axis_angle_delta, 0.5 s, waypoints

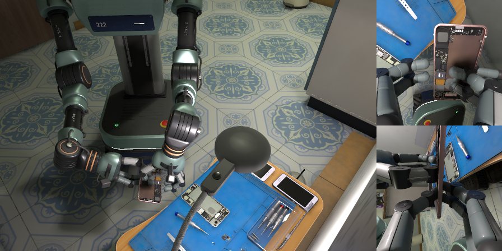R 611 103 504, 4 91 -41, 24 -41 -88, 0, tips 0 -5 144, 12 8 145, -12 6 145. L 646 137 496, 15 -34 -93, -2 -94 34, 29, tips 0 23 130, 12 -23 130, -12 -23 130. Camera 1089 231 1211, -70 0 -72, 2 100 -2

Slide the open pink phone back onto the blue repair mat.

right position: -0.1 0.0 0.0; rotation: 0.95 -0.29 -0.12 0.5; thumb: 0.0 1.8 -1.0; index: 0.0 -2.0 -1.1; middle: 0.0 -1.7 -1.0
left position: 0.0 0.0 -0.2; rotation: 0.33 -0.88 0.35 0.1; gripper: 2.1; thumb: 0.0 -0.4 0.0; index: 0.0 0.5 0.0; middle: 0.0 0.5 0.0
